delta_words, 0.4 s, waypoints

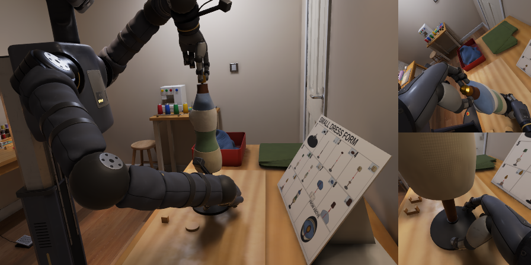R 22 435 783, -40 76 51, 72 -8 68, 70, tips 19 4 124, 24 88 126, 8 90 124, -10 41 65, -21 40 58. L 5 40 804, 1 100 0, -17 0 -98, 31, tips 15 -24 124, 24 -70 126, 6 -70 125, -10 -41 66, -21 -39 59. Base. Camera 1270, -2 25 97, 100 8 0

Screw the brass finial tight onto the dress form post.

R left 3 down 9 tipaway 0 close 2t497502500i500500500m498499501r500500500l500500500 L right 2 down 1 tipaway 0 close 13t500492500i500507500m500505500r500500500l500500500 B500500500
